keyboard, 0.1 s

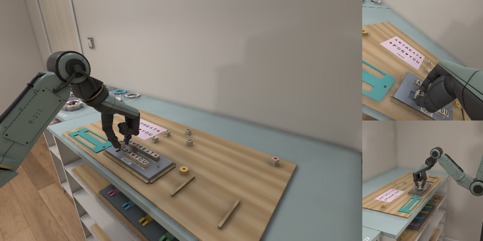R -191 296 524, -6 100 -5, 70 8 71, 4, tips 20 40 148, 21 72 150, 8 53 84, -13 50 75. Base. Camera 1220, 0 40 92, 100 1 0

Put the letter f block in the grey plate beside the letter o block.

> f3 w1 x3
